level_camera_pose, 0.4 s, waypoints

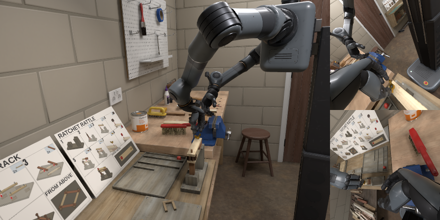R 224 329 1122, 12 29 -95, -67 73 14, 23, tips 17 27 123, 25 67 125, 6 67 124, -14 67 121. L 124 376 945, -1 100 -2, -65 -3 -76, 19, tips 16 -29 124, 25 -65 125, 6 -65 124, -13 -40 67. Base. Camera 538, -1 28 96, 100 5 0
R556582531512529405433573514023t500500500i500500500m500500500r500500500 L531594486499600498435497424019t500500500i500500500m500500500r500500500 B500500500

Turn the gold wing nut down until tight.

R556582531512529405433573514024t500501500r500501500 L531594486499600498481498402019t501499500m500501500
